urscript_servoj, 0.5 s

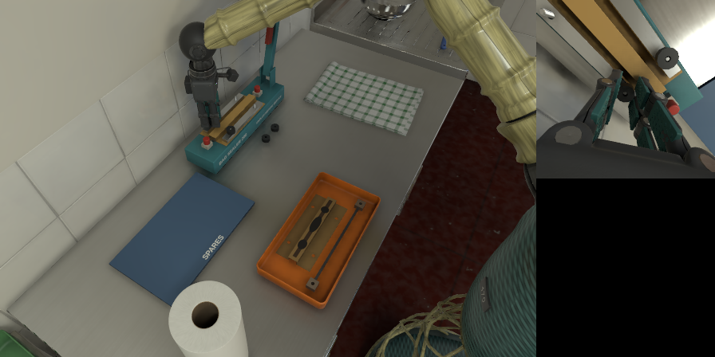R joints 130 33 27 81 -47 -65 5, 860 -379 91, -1 0 -100, -22 98 1, 22. Torso joints 607. Base. Camera 520 365 832, 15 -60 -78, -97 -23 -1
servoj([2.2702, 0.5818, 0.4712, 1.4074, -0.8162, -1.1350, 0.0946])
rq_move(206)
set_torso([0.607])
set_base([0.000, 0.000, 0.0000])

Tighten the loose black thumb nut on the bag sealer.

servoj([2.3327, 0.4351, 0.2447, 1.4061, -0.5602, -1.0290, 1.0844])
rq_move(222)
set_base([0.000, 0.000, 0.0003])
